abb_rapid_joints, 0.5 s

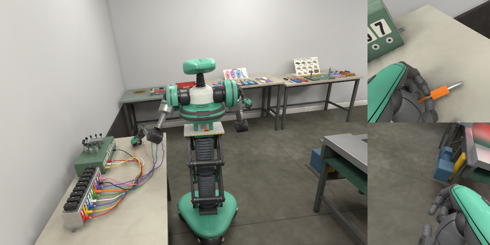R joints 3 15 15 131 -15 -114 79, 376 -407 1034, 32 9 -94, -6 -99 -12, 7, tips 18 31 106, 18 63 108, 6 43 74, -10 40 66, -22 39 60. L joints -39 22 33 105 4 -51 87, 228 590 816, 34 -1 -94, -1 -100 1, 0, tips 18 -35 106, 19 -57 108, 6 -43 74, -10 -40 66, -21 -39 59. Torso joints 372. Base. Camera -1492 62 1766, 91 5 -40, 1 -100 -9
T_ROB_R: MoveAbsJ [2.8,14.6,14.8,130.7,-15.0,-114.2,78.9], vmax, fine, tool0;
T_ROB_R: g_MoveTo 7.2;
T_ROB_R: Set_thumb [17.7,30.9,105.9];
T_ROB_R: Set_index [18.0,63.1,108.0];
T_ROB_R: Set_middle [6.3,43.1,73.7];
T_ROB_R: Set_ring [-9.7,40.2,66.1];
T_ROB_R: Set_little [-21.5,38.8,59.7];
T_ROB_L: MoveAbsJ [-39.2,21.8,33.5,105.4,3.9,-51.4,86.9], vmax, fine, tool0;
T_ROB_L: g_MoveTo 0.0;
T_ROB_L: Set_thumb [17.8,-35.4,106.1];
T_ROB_L: Set_index [18.5,-57.1,107.5];
T_ROB_L: Set_middle [6.3,-43.4,74.3];
T_ROB_L: Set_ring [-9.8,-40.1,66.2];
T_ROB_L: Set_little [-21.0,-39.2,59.0];
Set_torso [371.9];
Set_base [0.0,0.0,0.0];

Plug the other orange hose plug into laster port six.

T_ROB_R: g_MoveTo 7.5;
T_ROB_R: Set_thumb [17.7,30.7,106.7];
T_ROB_R: Set_index [18.0,62.9,108.0];
T_ROB_R: Set_middle [6.3,43.1,73.8];
T_ROB_R: Set_ring [-9.8,40.3,65.5];
T_ROB_R: Set_little [-21.3,38.8,59.8];
T_ROB_L: MoveAbsJ [-39.2,21.7,33.4,105.2,3.8,-51.4,87.0], vmax, fine, tool0;
T_ROB_L: g_MoveTo 0.3;
T_ROB_L: Set_thumb [22.0,-62.5,86.0];
T_ROB_L: Set_index [24.6,-31.1,86.6];
T_ROB_L: Set_middle [6.3,-43.5,71.3];
T_ROB_L: Set_ring [-9.8,-40.1,63.2];
T_ROB_L: Set_little [-21.0,-39.2,55.6];
Set_base [0.0,0.1,0.0];
